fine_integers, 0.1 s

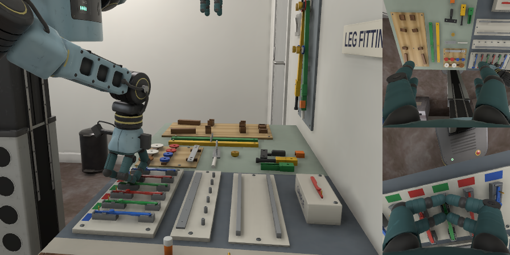R 268 -211 9, -9 2 -100, 22 97 0, 0, tips 19 -8 108, 19 6 108, -19 8 109, -19 -8 109. L 434 125 409, 0 0 -100, 0 -100 0, 112, tips 19 66 131, 19 -66 131, -19 -66 131, -19 66 131. Base. Camera 515 -957 316, -13 97 -23, 99 13 -1
26810,-21129,934,-3426,-30350,-119,0,1862,-763,10821,1857,642,10813,-1857,785,10877,-1857,-772,10878,43410,12536,40884,-31401,-2,26,11170,1857,6611,13104,1857,-6609,13104,-1857,-6610,13103,-1857,6614,13101,0,0,0

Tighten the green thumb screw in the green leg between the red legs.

27488,-20029,890,-13024,-27688,-541,0,1862,-704,10784,1857,586,10704,-1857,580,10725,-1857,-566,10724,43423,12544,40874,-31394,-3,15,11170,1857,6611,13104,1857,-6609,13104,-1857,-6610,13103,-1857,6614,13101,-10,0,1
